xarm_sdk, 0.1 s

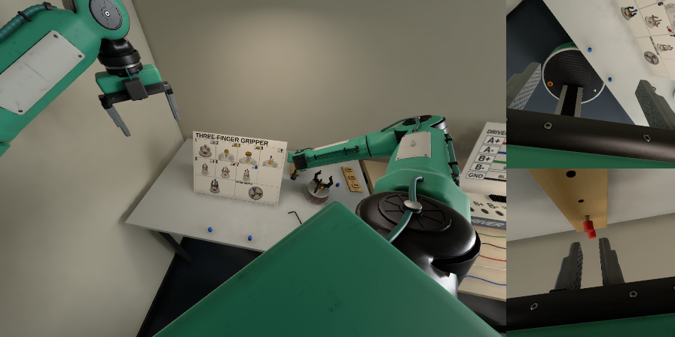R 547 -637 63, 55 -57 -61, 72 70 0, 20. L 579 -50 469, 0 0 -100, 0 -100 0, 110. Base. Camera 122 -48 706, 56 -39 -73, -57 -82 0
right.set_servo_cartesian([547.4, -636.9, 63.3, -179.8, 52.3, 134.3])
right.set_gripper_position(155)
left.set_servo_cartesian([578.9, -50.3, 469.2, -179.8, 0.1, 0.0])
left.set_gripper_position(850)
base.move(0.0, 0.0, 0.0)

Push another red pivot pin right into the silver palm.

right.set_servo_cartesian([548.6, -639.2, 58.8, -179.8, 52.3, 134.3])
right.set_gripper_position(193)
left.set_servo_cartesian([578.7, -50.4, 469.3, -179.9, 0.1, 0.0])
base.move(0.0, 0.2, 0.0)
